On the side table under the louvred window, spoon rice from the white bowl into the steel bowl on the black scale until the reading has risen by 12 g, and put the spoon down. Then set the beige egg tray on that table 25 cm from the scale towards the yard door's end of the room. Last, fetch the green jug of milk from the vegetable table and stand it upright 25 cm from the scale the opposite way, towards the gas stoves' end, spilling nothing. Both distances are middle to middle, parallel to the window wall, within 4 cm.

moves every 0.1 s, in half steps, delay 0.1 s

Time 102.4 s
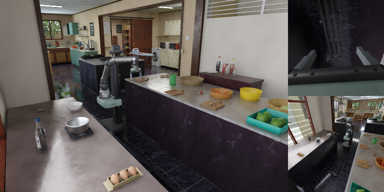C518 R477622780504599488585503553110e393580823

hold
R500496500
R500488500e500488500
R500476500e500472500
R502464501e500462500
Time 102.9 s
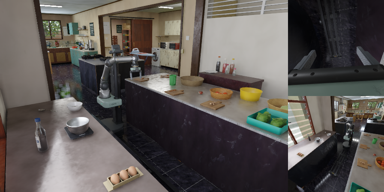C518 R477620780504599488585503553110e393580823

R500454500e501460498
R500448500e503460500
R500454500e502460501
R500460500e500460500
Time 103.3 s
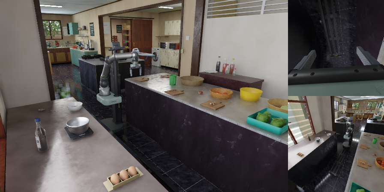C518 R477609780504599488585503553110e394571823

R500460500e500460500
R500458500e500460500
R500462500e500460500
R500464500e500460500
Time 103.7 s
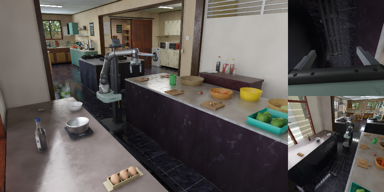C518 R477600780504599488585503553110e394562823

R500462500e500460500
R500458500e500460500
R500458500e500460500
R500462500e500460500
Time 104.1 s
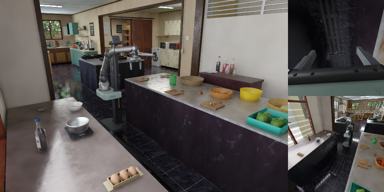C518 R477591780504599488585503553110e394553823

R500462500e500460500
R500464500e498460499
R500472500e497458500
R500484500e497470500
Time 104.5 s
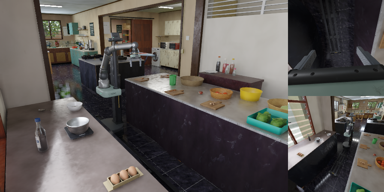C518 R477583780504599488585503553110e394544823

hold
hold
hold
hold
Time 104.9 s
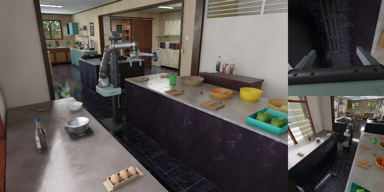C518 R477582780504599488585503553110e393540823

R500498500
B500501500
B500504500
B500510500
B500517500
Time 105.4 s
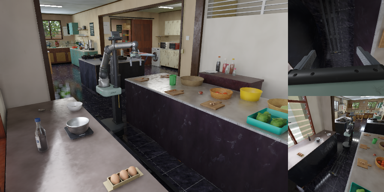C518 R478582780504599488585503553110e394541822

B500523501
B500528501
B500533501
B500539501
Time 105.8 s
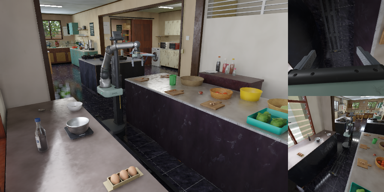C518 R484582771504599488585503553110e399541815

B501544501
B501548501
B500552501
B500557501
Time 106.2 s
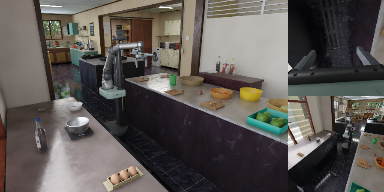C518 R496582755504599488585503553110e410541799

B501560501
B501563501
B500566502
B501569502
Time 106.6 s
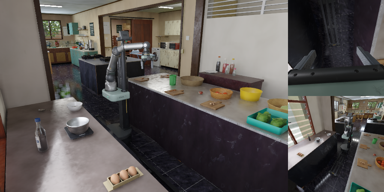C518 R511582733504599488584503553110e425541778

B501570501
B501571501
B502572502
B501572502
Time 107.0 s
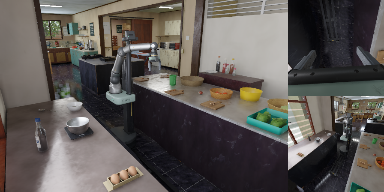C518 R530582707504599488584503554110e443541752

B501572502
B502571501
B501570501
B501568502
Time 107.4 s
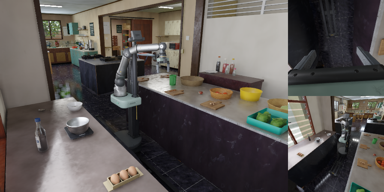C518 R548582681504599488584503554110e461541726

B502566502
B502563501
B501560501
B501557501
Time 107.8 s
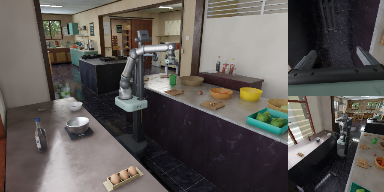C518 R565582658504599488584503555110e478541702

B502553501
B502548501
B501543501
B501539501
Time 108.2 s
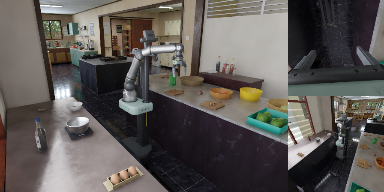C518 R578582640504599488584503555110e492541682

B501534501
B501528501
B501522500
B500516500
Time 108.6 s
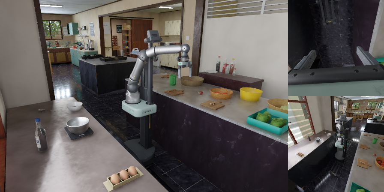C518 R587582628504599488583503555110e501541670

B500511500
hold
hold
hold
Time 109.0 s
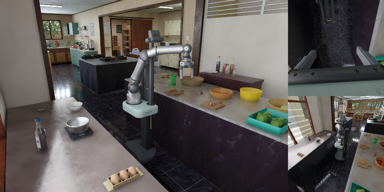C518 R589582625504599488583503555110e504541665

hold
hold
hold
R496502492500502500500
R489504481498504499460
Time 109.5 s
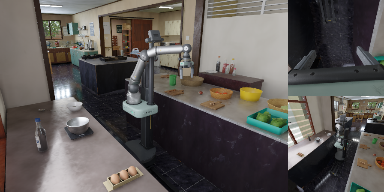C518 R589582625504599488583503555110e504541666

R479508465498508499460
R469510449498512499460
R461514430497518497470
R451516417494522498500
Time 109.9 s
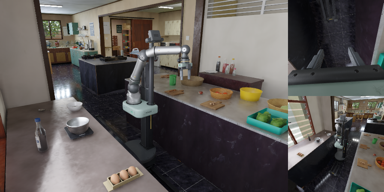C518 R583584616504599486587503549051e501540664

R443518405494524498500
R437520400494524498500
R431522398494526498500
R426522404494526498500
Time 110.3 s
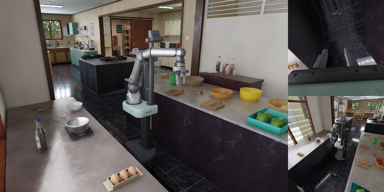C518 R570588595503598481595503532044e496541660

R422520409494524498500
R418520413493524499500
R413520417493524499500
R410520420493524499500
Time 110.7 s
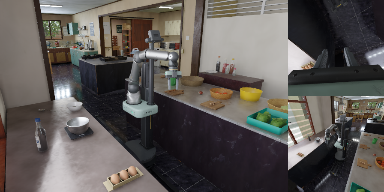C518 R552593575500597477599503513044e491542655

R407520425493524499500
R403520429493522499500
R399518434493522499500
R397518440494522501500
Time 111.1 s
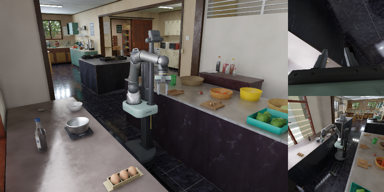C518 R531597559496596472600502495044e484543652

R395520446494522501500
R391520448494522501500
R388518454493522502500e477502494
R387520458493522502500
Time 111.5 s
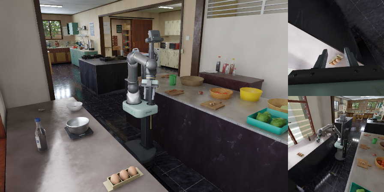C518 R507602548491595469597502478044e477544649

R386518462493522502500
R381520466494522501500
R382518474494520501500
R381518481495520503500
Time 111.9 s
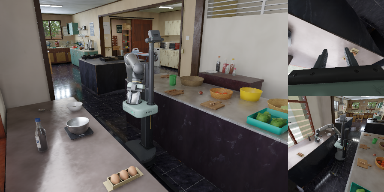C518 R481606540485593467592502462044e471545648

R380518486495522503500
R379518490495522503500
R379518494495520503500
R379520497495520503500
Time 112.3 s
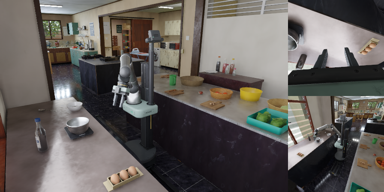C518 R454610538477591467585502447044e463546647

R379520503495520503500
R379518510495518503500
R381516517495518503500
R382518523495520503500
